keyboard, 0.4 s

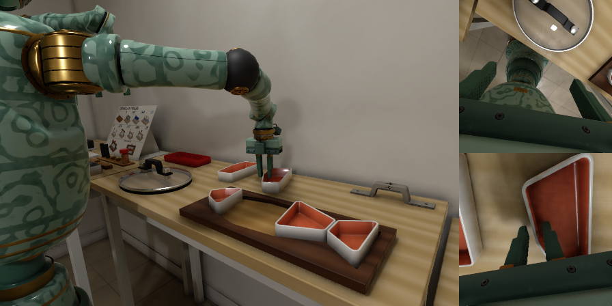R 101 275 850, 0 100 0, 89 0 -45, 22. L -377 -22 876, 0 100 0, 92 0 -39, 110. Base. Camera 309, -2 23 97, 100 7 0

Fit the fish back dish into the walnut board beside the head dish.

R> f2 x22
